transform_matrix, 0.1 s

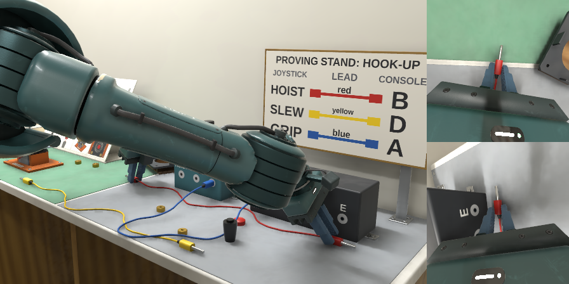R 605 -354 20, 38 -37 -85, -92 -12 -36, 16. L 605 249 15, 7 40 -91, 99 -17 0, 16. Base. Camera -187 -717 406, 74 63 -23, 65 -76 0
right matrix: -0.033 -0.923 0.383 0.605 -0.920 -0.122 -0.373 -0.354 0.391 -0.364 -0.845 0.020; gripper: 0.016
left matrix: 0.155 0.985 0.073 0.605 0.902 -0.171 0.397 0.249 0.403 0.004 -0.915 0.015; gripper: 0.016
base: 0.000 0.000 0.000

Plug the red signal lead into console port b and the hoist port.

right matrix: -0.036 -0.920 0.390 0.607 -0.919 -0.123 -0.374 -0.355 0.392 -0.372 -0.842 0.017
left matrix: 0.156 0.985 0.071 0.606 0.901 -0.171 0.398 0.250 0.404 0.002 -0.915 0.014
